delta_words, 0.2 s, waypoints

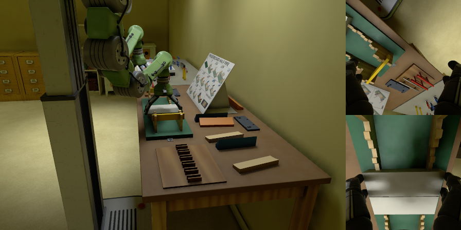R -45 442 1140, 1 100 0, -99 1 -16, 126, tips 18 -87 138, 18 89 137, -18 89 138, -18 -88 137. L -186 332 1387, 4 98 17, -76 -8 65, 126, tips 18 96 132, 18 -96 133, -18 -96 132, -18 96 133. Base. Camera 1259, 0 37 93, 100 0 0

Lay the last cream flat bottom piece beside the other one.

R up 3t500497497i500503497m500503497r500496497 L right 0t500500500i500501500m500501500r500500500
